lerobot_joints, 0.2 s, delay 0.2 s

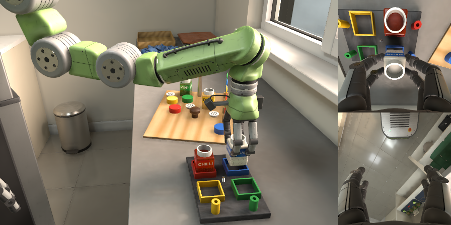R joints -23 -43 96 65 73 -162 6, 383 -68 137, 0 0 -100, 0 100 0, 126, tips 18 -74 147, 18 74 147, -18 74 147, -18 -74 147. L joints 36 17 55 36 51 -136 -20, 503 506 96, 0 0 -100, -82 58 0, 40, tips 18 28 146, 18 -28 146, -18 -28 146, -18 28 146. Torso joints 738. Base. Camera 869 -15 508, -69 56 -46, 64 77 -2
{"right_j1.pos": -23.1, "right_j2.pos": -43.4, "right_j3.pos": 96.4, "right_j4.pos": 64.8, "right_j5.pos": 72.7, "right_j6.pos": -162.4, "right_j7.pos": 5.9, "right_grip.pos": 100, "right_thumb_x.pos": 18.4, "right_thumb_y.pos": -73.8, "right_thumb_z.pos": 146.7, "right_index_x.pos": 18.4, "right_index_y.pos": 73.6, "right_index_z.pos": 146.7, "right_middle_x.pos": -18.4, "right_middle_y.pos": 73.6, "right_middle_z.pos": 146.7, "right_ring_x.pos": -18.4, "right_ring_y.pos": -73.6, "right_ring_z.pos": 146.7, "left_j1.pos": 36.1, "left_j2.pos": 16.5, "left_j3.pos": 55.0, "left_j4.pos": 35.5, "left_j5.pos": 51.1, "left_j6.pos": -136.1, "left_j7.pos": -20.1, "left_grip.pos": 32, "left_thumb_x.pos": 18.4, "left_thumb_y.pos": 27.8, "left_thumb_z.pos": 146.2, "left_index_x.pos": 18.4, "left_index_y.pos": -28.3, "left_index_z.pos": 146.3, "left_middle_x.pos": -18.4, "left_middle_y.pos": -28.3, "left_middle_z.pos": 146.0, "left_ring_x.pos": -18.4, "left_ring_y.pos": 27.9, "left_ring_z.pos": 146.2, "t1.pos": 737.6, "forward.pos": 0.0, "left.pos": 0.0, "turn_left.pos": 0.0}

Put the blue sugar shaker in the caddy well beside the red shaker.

{"right_j1.pos": -23.1, "right_j2.pos": -43.4, "right_j3.pos": 96.3, "right_j4.pos": 64.9, "right_j5.pos": 72.7, "right_j6.pos": -162.4, "right_j7.pos": 5.9, "right_grip.pos": 100, "right_thumb_x.pos": 18.4, "right_thumb_y.pos": -73.8, "right_thumb_z.pos": 146.7, "right_index_x.pos": 18.4, "right_index_y.pos": 73.6, "right_index_z.pos": 146.7, "right_middle_x.pos": -18.4, "right_middle_y.pos": 73.6, "right_middle_z.pos": 146.7, "right_ring_x.pos": -18.4, "right_ring_y.pos": -73.6, "right_ring_z.pos": 146.7, "left_j1.pos": 36.1, "left_j2.pos": 16.8, "left_j3.pos": 53.8, "left_j4.pos": 35.9, "left_j5.pos": 50.3, "left_j6.pos": -134.8, "left_j7.pos": -21.0, "left_grip.pos": 20, "left_thumb_x.pos": 18.4, "left_thumb_y.pos": 10.5, "left_thumb_z.pos": 140.6, "left_index_x.pos": 18.4, "left_index_y.pos": -3.1, "left_index_z.pos": 137.9, "left_middle_x.pos": -18.4, "left_middle_y.pos": -3.2, "left_middle_z.pos": 137.6, "left_ring_x.pos": -18.4, "left_ring_y.pos": 3.5, "left_ring_z.pos": 137.7, "t1.pos": 737.7, "forward.pos": 0.1, "left.pos": -0.1, "turn_left.pos": 0.0}
